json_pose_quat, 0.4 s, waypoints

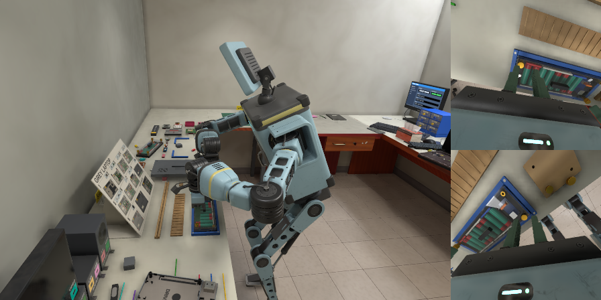R 356 91 875, 0 1 -100, -48 -88 -1, 24. L 420 311 871, 0 0 -100, 4 -100 0, 27. Base. Camera 418 1198 1530, -10 -92 -39, -99 10 4
{"right": {"position": [0.356, 0.091, 0.875], "rotation": [0.003, -0.969, 0.248, 0.001], "gripper": 0.024}, "left": {"position": [0.420, 0.311, 0.871], "rotation": [0.002, -1.000, -0.021, -0.002], "gripper": 0.027}, "base": [0.000, 0.000, 0.000]}

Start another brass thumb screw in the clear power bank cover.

{"right": {"position": [0.367, 0.007, 0.908], "rotation": [0.003, -0.969, 0.249, 0.002]}, "left": {"position": [0.402, 0.210, 0.887], "rotation": [0.005, -0.961, -0.277, -0.003], "gripper": 0.032}}
